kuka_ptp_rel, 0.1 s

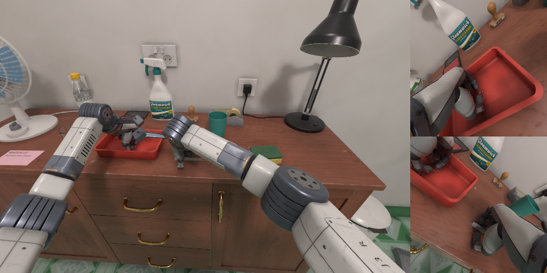R joints 80 -8 -74 54 -139 77 -122, 571 110 -5, 0 1 -100, 100 6 0, 12, tips 17 28 106, 17 66 107, 6 44 75, -10 40 66, -22 39 60. L joints 64 31 -27 57 40 -74 1, 633 300 0, 1 1 -100, -100 2 -1, 6, tips 18 -32 106, 18 -62 108, 6 -43 74, -10 -40 66, -21 -39 60. Torso joints 397. Camera 127 5 407, 82 5 -56, 6 -100 0

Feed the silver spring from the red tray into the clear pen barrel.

R: PTP_REL {A1 0.14, A2 -0.08, A3 0.05, A4 -0.07, A5 0.07, A6 0.08, A7 -0.03}
R: GRIP(6.4)
L: PTP_REL {A1 0.13, A2 0.01, A3 0.00, A4 0.08, A5 0.00, A6 -0.17, A7 0.04}
L: GRIP(0.1)
L: SET_index({index_x 0.0, index_y 1.1, index_z -0.3})
